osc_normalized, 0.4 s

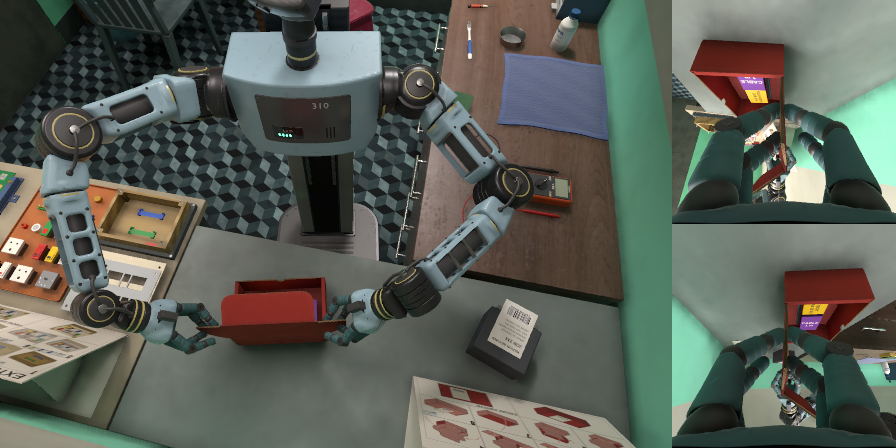R 535 -201 959, -2 67 -74, -100 -3 0, 0, tips 18 -4 129, 19 9 131, -19 9 131, -19 -25 131. L 516 71 959, 7 -67 -74, 99 12 -1, 0, tips 18 5 129, 19 -9 131, -19 -7 131, -19 25 131. Base. Camera 748 104 1834, -47 -4 -88, -3 100 -3

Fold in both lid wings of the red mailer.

[-0.057, 0.003, 0.002, 0.000, 0.000, -0.519, 1.00, 0.003, -0.034, 0.022, 0.000, 0.000, 0.000, 0.000, 0.000, 0.000, 0.000, 0.000, 0.000, -0.055, -0.011, 0.002, 0.008, 0.000, 0.500, 1.00, 0.004, 0.059, 0.038, 0.000, 0.000, 0.000, 0.000, -0.041, 0.015, 0.000, 0.000, 0.000, 0.000, 0.000, 0.000]
